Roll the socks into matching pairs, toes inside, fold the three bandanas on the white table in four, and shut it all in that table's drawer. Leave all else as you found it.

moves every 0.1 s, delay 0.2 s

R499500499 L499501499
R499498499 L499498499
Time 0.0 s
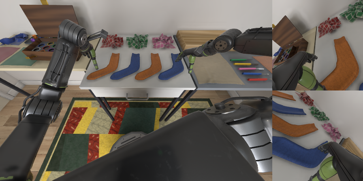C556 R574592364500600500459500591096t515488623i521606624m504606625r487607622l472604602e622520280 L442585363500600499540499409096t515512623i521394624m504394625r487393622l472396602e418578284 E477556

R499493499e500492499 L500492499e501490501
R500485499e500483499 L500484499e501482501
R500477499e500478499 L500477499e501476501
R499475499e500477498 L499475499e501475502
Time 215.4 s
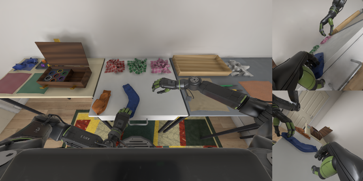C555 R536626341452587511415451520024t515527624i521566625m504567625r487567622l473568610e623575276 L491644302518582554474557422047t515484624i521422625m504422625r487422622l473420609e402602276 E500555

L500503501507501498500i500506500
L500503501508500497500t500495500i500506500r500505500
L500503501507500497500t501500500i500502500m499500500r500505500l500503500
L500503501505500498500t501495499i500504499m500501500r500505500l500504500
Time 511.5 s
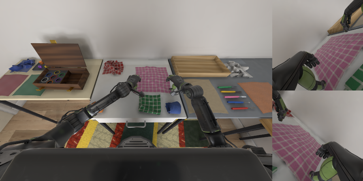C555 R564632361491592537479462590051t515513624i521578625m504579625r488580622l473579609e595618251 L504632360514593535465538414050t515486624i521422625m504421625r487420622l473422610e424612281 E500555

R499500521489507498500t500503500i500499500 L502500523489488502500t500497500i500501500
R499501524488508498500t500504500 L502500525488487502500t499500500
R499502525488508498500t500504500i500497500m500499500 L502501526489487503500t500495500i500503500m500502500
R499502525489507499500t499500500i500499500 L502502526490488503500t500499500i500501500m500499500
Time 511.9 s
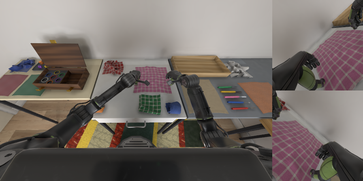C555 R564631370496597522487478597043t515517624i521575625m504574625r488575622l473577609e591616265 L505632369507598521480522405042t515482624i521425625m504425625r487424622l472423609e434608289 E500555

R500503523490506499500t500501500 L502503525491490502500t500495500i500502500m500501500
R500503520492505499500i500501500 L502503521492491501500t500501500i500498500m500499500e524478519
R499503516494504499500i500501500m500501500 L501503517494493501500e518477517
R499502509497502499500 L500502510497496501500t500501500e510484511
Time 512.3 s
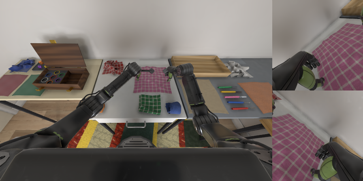C555 R564633380499600505496494600040t515519624i521573625m504574625r488575622l473577609e584611281 L506633379501600506495506400038t515480624i521427625m504425625r487425622l472423609e448601298 E500555

R499500502499501499500
Lm500501500
R499499499
R500501500
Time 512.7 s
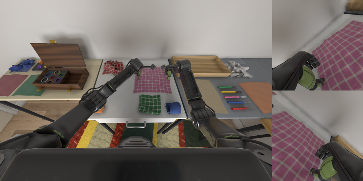C555 R564634383500600501499499600040t515520624i521574625m504575625r488575622l473577609e581608287 L506633383500600501501501400040t515481624i521425625m504425625r487425622l472423609e452595303 E500555

R502505501 L499506501
R503509503501500500500 L499511501
R503512503 L500513501
R502511501 L500512500
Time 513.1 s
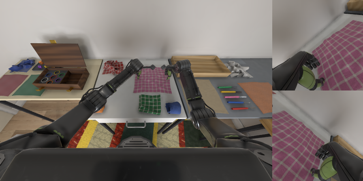C555 R564635383500600501499499600040t515520624i521574625m504575625r488575622l473577609e581608287 L506635384500600502501502400040t515481624i521425625m504426625r487425622l472423609e452595303 E500555

R501509500 L499509500
R500506499 L499507499e498498502
R499503499 L499504499e498497503
hold
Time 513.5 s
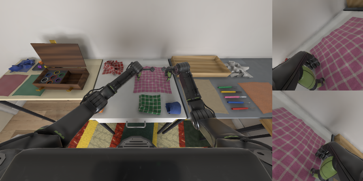C555 R565639384500600501499499600040t515520624i521574625m504575625r488575622l473577609e581608287 L506639384500600502500502400040t515481624i521425625m504426625r487425622l472423609e453596302 E500555

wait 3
L500501499
L500501500
hold
hold
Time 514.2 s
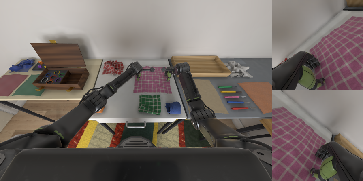C555 R565639384500600502499498600040t515520624i521574625m504575625r488575622l473577609e581608286 L506640384500600502501502400040t515481624i521425625m504426625r487425622l472423609e453595302 E500555

hold
R499501499 L499501499
R499503499 L499502499
R499504499 L499504499
R499504499 L499505499
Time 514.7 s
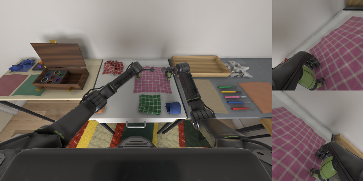C555 R565639384500600502499498600040t515520624i521574625m504575625r488575622l473577609e581608286 L506640384500600502500502400040t515481624i521425625m504426625r487425622l472423609e453595302 E500555

R499505499
R499506500t500499500 L499505499
hold
Lt501501500
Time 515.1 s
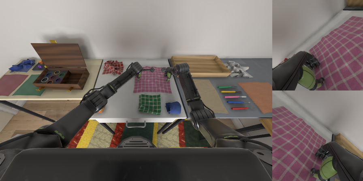C555 R565640385500600502499498600040t515520624i521574625m504575625r488575622l473577609e581608287 L507640385500600502500502400039t515480624i521425625m504426625r487425622l472423609e453595303 E500555

hold
hold
R500506498499500500500 L499505499499500500500
R500505499498500500500 L499505499498500500500
R500505499497500500500 L499505499498500500500t501501501
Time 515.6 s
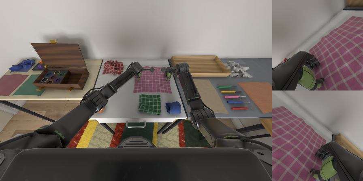C555 R565640385500600501499499600041t515519624i521574625m504575625r488575622l473577609e581608288 L507640385500600502500502400040t515481624i521425625m504426625r487425622l472423609e454595303 E500555

Rt501501500
Rt500501500
Lm500499500
hold
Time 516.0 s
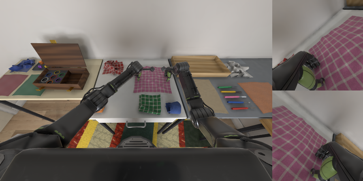C555 R566640385500600499499501600040t515519624i521574625m504574625r488575622l473577609e581607289 L507640385500600500500500400040t515481625i521426625m504426625r487425622l472423609e454594303 E500555

Rm501500501 Li500501500
Ri500501500
Rt500505500i500496500m500496500r500494500l500496500 L499505499t500495500i500505500m500504500r500506500l500505500
R499505498500501500500m500496500
R499506498i500496500m500496500r500494500l500496500 Li500505500m500504500r500506500l500505500
Rt500504500i500496500m500496500r500494500l500495500 Lt501494499i500505500m500504500r500506500l500505500
Ri500496500m500496500r500494500 Li500505500m500504500r500506500l500505500
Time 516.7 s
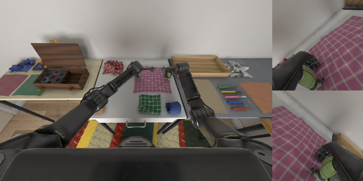C555 R566640385500600500500500600034t515522624i521572625m504571625r488570622l473574609e581608288 L507640385500600499500499400035t514479625i521429625m504428625r487429622l472427609e454594304 E500555

Rt500504500i500496500m500496500r500494500l500495500 Lt500495500i500505500m500504500r500506500l500505500
Rt500505500i500496500m500496500r500494500l500495500 Lt500496500i500505500m500504500r500506500l500505500
R500505498i500496500m500496500r500494500l500495500 Li500505500m500504500r500506500l500505500
Rt501505500i500496500m500496500r500494500l500495500 L498506498t500495500i500505500m500504500r500506500l501505500
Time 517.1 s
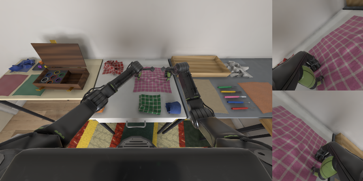C555 R565640385499600500500500600028t515524624i521567625m504567625r488563622l472569609e581608288 L507640385500600500500500400025t515474624i521434625m504433625r487436622l472432609e455594304 E500555

Rt501505500i500496500m500496500r500494499l500494500 Li500505500m500504500r500506500l501505500
Rt500505500i500496500m500496500r500494499l500495500 Lt500495500i500505500m500504500r500506499l500505500
Rt500505500i500496500m500496500r500494500l500494500 Lt500494500i500505500m500504500r500506499l500505500
R499506499t500506500i500496500m500496500l500494500 Lt500494500i500505500m500504500r500506500l500505500
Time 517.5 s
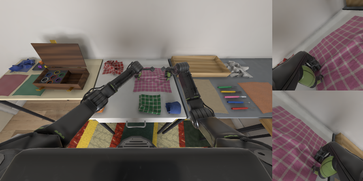C555 R566640385499600499500501600019t515528625i521562625m504562625r488556622l472562609e581608288 L507640385500600500500500400017t515471625i521440625m504438625r487443622l473439609e454594304 E500555

Rt500506500i500495500m500496500r500495500l500494500 L498505500t500493499i500505500m500504500r500505500l500505500
Rt500506500i500495500m500496500l500494500 Lt500492499i500505500m500504500r500504500l500505500
Rt501506500i500495500m500496500l501494500 Lt500493499i500505499m500504500l500505500
R500505499t501507499i500495500m500496500 L498505499t500494500i500505499m500504500l500505500
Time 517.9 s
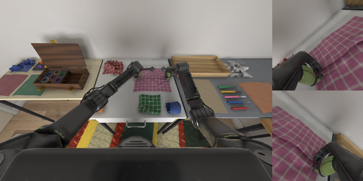C555 R565640385499600499500501600009t514534625i521558625m504557625r487550622l472555609e581608289 L507640385500600499500499400008t515467625i521446626m504443625r487450622l472445609e455594304 E500555

Rt501507499i500495500m500495500 Lt501493500i500505499m500505501
Rt500502499i500494499m500495500 Lt501498499i500501499m500505500
Ri500494498m500495499 Lm500505500
Rt500504499i500497499m500496500 Lt501490497i500505498m500502498
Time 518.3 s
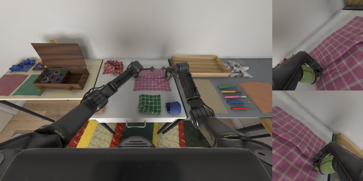C555 R565640385499600499500501600001t515537625i521553626m504553626r487547621l473549610e581607289 L507640385500600499500499400001t514464626i521448626m504448625r487453622l472451609e455594304 E500555

Rt501512497i500495498m500499499 Lt501482495i499507497m500502498
Rt502518494i499492497m500497498 Lt502475493i499509497m501503498
Rt502523492i499490496m500496497 Lt502475492
R500505498 Li499510496
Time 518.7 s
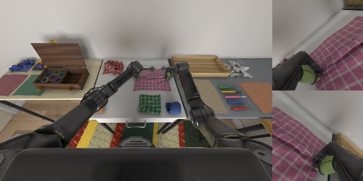C555 R565640385499600500500500600000t515536625i521550626m504550626r487547621l473549610e581608288 L507640385500600500500500400000t515465625i521451625m504451624r487453622l472451609e454594304 E500555

Rt502519493
hold
hold
R500503498500499499500 L497504498
R500500498 L496502498e495497502
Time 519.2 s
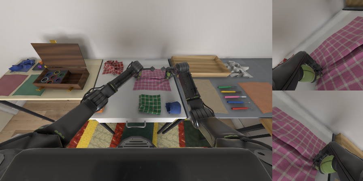C555 R565640385499600500500500600000t516540624i522550626m504551625r487547621l473549609e581608288 L507640385500600500500500400000t515461625i521448626m505451625r487453622l472451609e454594304 E500555

R500497498 L497499499e494494504
R500495499 L497495499e495493505
R499490499 L498490498500499500500e497494504
R499486499 L499486498e498494504
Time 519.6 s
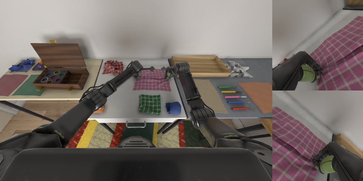C555 R565639384500600499499501600000t515541624i522550626m504550625r487547621l473549610e581608287 L506639384500600499500499400000t515461625i521448626m505450625r487453622l472451609e453593304 E500555

R499484499 L499484499
R499485499 L499484500
R499490499 L499490500
hold
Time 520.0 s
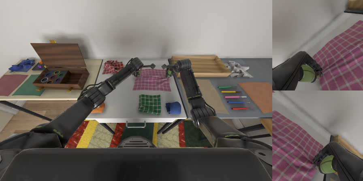C555 R565633384500600500499500600000t515541624i522550626m504550625r487547621l473549610e581607288 L506633384500600499501499400000t515461625i521448626m505450625r487453622l472451609e451591305 E500555

hold
hold
R499493500 L499494499501501500500
R498486501501500500500 L498487500
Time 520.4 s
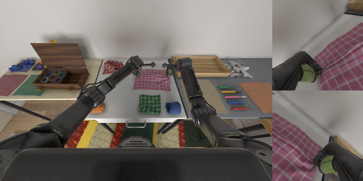C555 R565632384500600500499500600000t515541624i522550626m504550625r487547621l473549610e582606289 L506632384500600499501499400000t515461625i521448626m505450625r487453622l472451609e451590306 E500555

R497482502502500500500 L497482501502500500500
R496482502502501500500 L496481502502500500500
R495480503502501500500 L494480503503500500500
R493478504502500500500 L492479503503500500500
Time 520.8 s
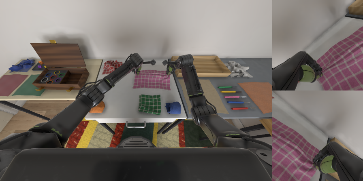C555 R565626385500600501499499600000t515541624i522550626m504550625r487547621l473549609e582605290 L506626385500600501500501400000t515461625i521448626m505450625r487453622l472451609e450589306 E500555

R489476505503500500500 L489477505503500500500
R486475507504500500500 L487475507503500500500
R483476509503500499500 L483475508503500500500
R480477510503500500500 L480477509503500500500
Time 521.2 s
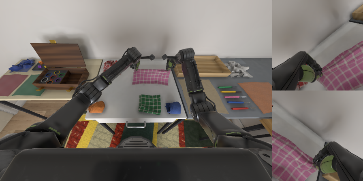C555 R561616388500600505500495600000t515541624i522550626m504550625r487547621l473549609e580602294 L502616387500600506500506400000t515461625i521448626m505450625r487453622l472451609e447587308 E500555

R479481511504500500500 L479481511504500499500
R479485511504500500500 L479485511504500499500
R480488511504500500500 L480488511504500500500
R481491511503500500500e492488511 L481491511503500500500e489491503
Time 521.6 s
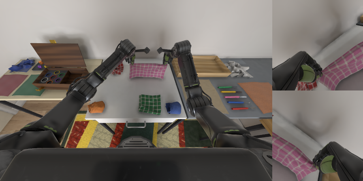C555 R553607393500599510500490599000t515541624i522550626m504550625r487547621l473549610e576598299 L494607392500599511500511401000t515461625i521448626m505450625r487453622l472451609e443583309 E500555

R482494511503500500500e497486511 L482493511503500500500
R484495511503500500500e496488509 L483495510503500500500
R485497509503500500500e496489508 L485497509503500500500
R486498508e498488508 L486498508502500500500
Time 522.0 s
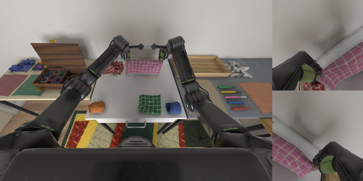C555 R546603398500599515500485599000t515541624i522550626m504550625r487547621l473549609e573594303 L486603397500599515500515401000t515461625i521448626m505450625r487453622l472451609e438581310 E500555

R492499504502500500500e500491507 L491499505
hold
R500500499
hold
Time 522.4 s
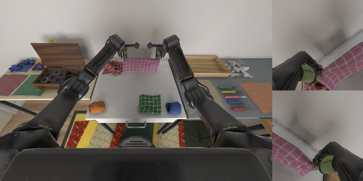C555 R541602401500599517500483599000t515541624i522550626m504550625r487547621l473549609e572590305 L482602401500599517500517401000t515461625i521448626m505450625r487453622l472451609e435580310 E500555

hold
hold
R500501499
R501501499
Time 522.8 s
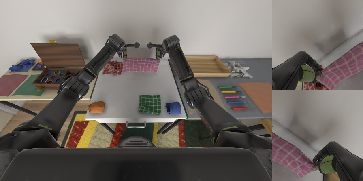C555 R541602401500598518500482598000t515541624i522550626m504550625r487547621l473549609e572590305 L482602401500598517500517402000t515461625i521448626m505450625r487453622l472451609e435580310 E500555

hold
hold
hold
hold
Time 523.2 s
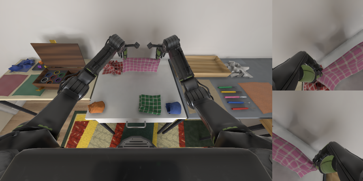C555 R541602401500598518500482598000t515541624i522550626m504550625r487547621l473549609e572590305 L482602401500599517500517401000t515461625i521448626m505450625r487453622l472451609e435580310 E500555

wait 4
R499503496 L500508497502500500500
R499506494502500500500 L500515495503500500500
R499508492503500500500 L499518493503500500500
R499508489503500500500 L499515491503500500500
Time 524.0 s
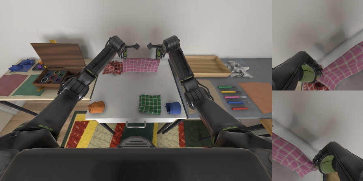C555 R541603401500598518500482598000t515541624i522550626m504550625r487547621l473549609e572591305 L482604400500598519500519402000t515461625i521448626m505450625r487453622l472451609e435581309 E500555

R500508484503500500500 L500513485503500500500
R500509479503500500500 L500511480503500500500
R499510475503500500500 L500511476503500500500
R500511472503500500500 L500512474504500500500
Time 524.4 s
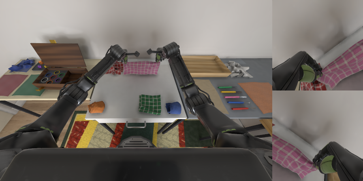C555 R541606396500597522500478597000t515541624i522550626m504550625r487547621l473549610e575596300 L482610396500597523500523403000t515461625i521448626m505450625r487453622l472451609e432587305 E500555

R500513471503500500500 L499514472504500500500
R500514471503500500500 L499514472503500500500
R499516471504500500500 L500515473503500500500e488512485
R499517470504500500500 L500516473503500500500e488512484
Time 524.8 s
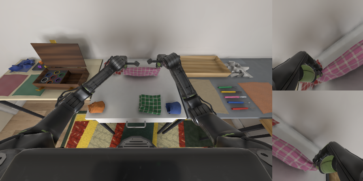C555 R541611384500596527500473596000t515541624i522550626m504550625r487547621l473549609e579605291 L482615385500596529500529404000t515460625i521448626m505450625r487453622l472451609e426595299 E500555

R499519470504500500500 L500518473504500500500e489514483
R499520471504500500500 L500519473504500500500
R500521473504500500500 L500518475504500500500
R499520475504500500500 L500517476504500500500
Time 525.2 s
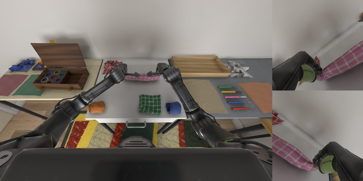C555 R541618372500594533500467594000t515541624i522550626m504550625r487547621l473549609e584612279 L482622374500594534500534406000t515460625i521448626m505450625r487453622l472451609e421601291 E500555

R500520476503500500500 L500518478504500500500
R499519478503500500500 L500517480503500500500
R499518480503500500500 L500515482503500500500
R500517482502500500500 L500514483
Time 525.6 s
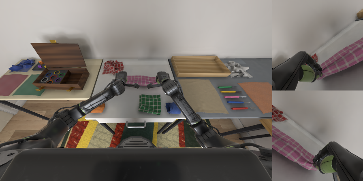C555 R541626362500592539500461592000t515541624i522550626m504550625r487547621l473549609e587618266 L482629364500592540500540408000t515460625i521447626m505450625r487453621l472451609e417607283 E500555

R500515483502500500500 L499514485501500500500
R500514485e505501484 L499512486501500500500e496502492
R500513486 L500510487
R500512488 L500509489
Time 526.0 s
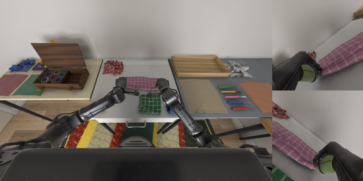C555 R541633355500591542500458591000t515541624i522550626m504550625r487547621l473549609e588621256 L482635358500591542500542409000t515460625i521447626m505450625r487453622l472451609e416611277 E500555

R500508492 L500506493
hold
L500501499
hold
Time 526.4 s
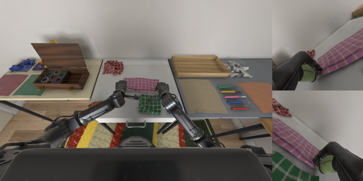C555 R541637351500591542500458591000t515541624i522550626m504550625r487547621l473549609e589621251 L482637354500591542500542409000t515460625i521447626m505450625r487453621l472451609e415612274 E500555

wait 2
R500502497498499499500t502513495i498492497m501499499r500502501l499502500 L500501498498500501500t501483493i499511496m500502498r500498500l500498500
R499502495496499499500t501500498i499505500m500508500r499511501l497512501 L500502496495500501500t501497497i500496500m499493499r499489501l498490501
R500502496494500500500t500486500i499517500m500514500r499524502l499520501 L500502497493500500500t500513499i500486500m499486500r500479501l499478501
R500501497492500500500t501480501i500520501m500517501r500522500l500522500 L500501498492500500500t500519500i500482500m500483501r500479500l500477500
